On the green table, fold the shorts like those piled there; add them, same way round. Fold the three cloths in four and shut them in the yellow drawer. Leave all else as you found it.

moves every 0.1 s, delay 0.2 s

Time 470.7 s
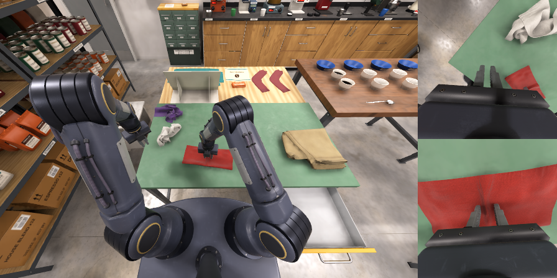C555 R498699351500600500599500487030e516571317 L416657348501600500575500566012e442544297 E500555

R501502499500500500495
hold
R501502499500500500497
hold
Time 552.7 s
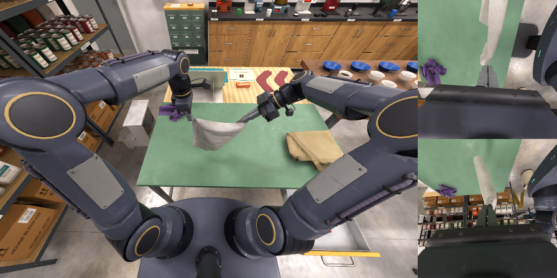C555 R536612352429571500500500400002e576539280 L479612351509600500500500400002e437537284 E500555

Re514506500
Re514506500
Re514506500
Re514507501
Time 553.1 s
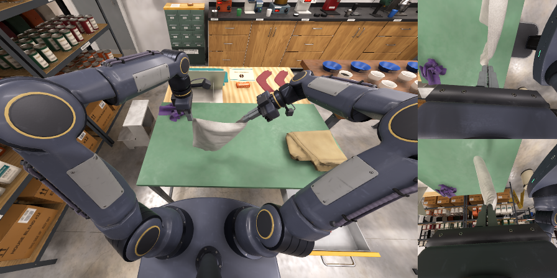C555 R536612352429571500500500400002e581541279 L479612351509600500500500400002e437537284 E500555

Re515508501
Re514508501
Re514509501
R499499499e516510501
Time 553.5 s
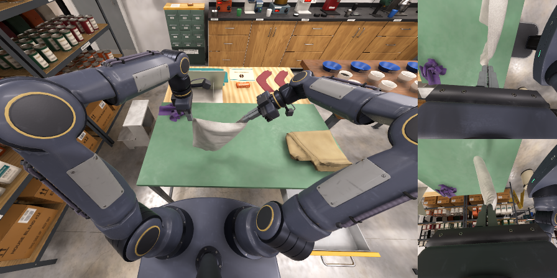C555 R536612352429571500500500400002e589545278 L479612351509600500500500400002e437537284 E500555

Re517511502
Re516512502
Re517513502
Re518515502
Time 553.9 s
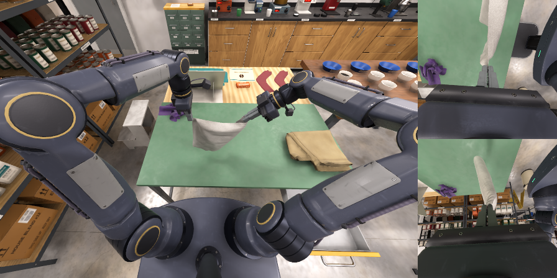C555 R536612352429571500500500400002e596549279 L479612351509600500500500400002e437537284 E500555

Re519517503
R500499499e518518504
R499499499501503500500e514512498
R498500498503510500500e504498486 L499501497
